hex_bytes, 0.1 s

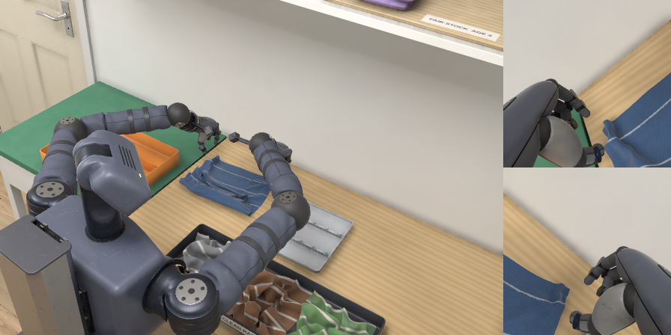R 119 1102 1378, 7 99 12, 46 -14 88, 25, tips 15 19 125, 15 75 125, 6 43 74, -10 40 66, -21 39 59. L -86 1102 1486, 8 99 11, -60 13 -79, 25, tips 15 -19 124, 15 -75 125, 7 -43 74, -10 -40 66, -22 -39 59. Camera 1183, 3 62 78, 100 -5 0

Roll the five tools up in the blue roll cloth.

80281685E84A808801D0D7F37B780D7F383F80D80080D80D8027EF8058007F380D7E87FD85F7C27FF7E1D157F385780D7F37A980D7F380080D80D80D81A80080080D
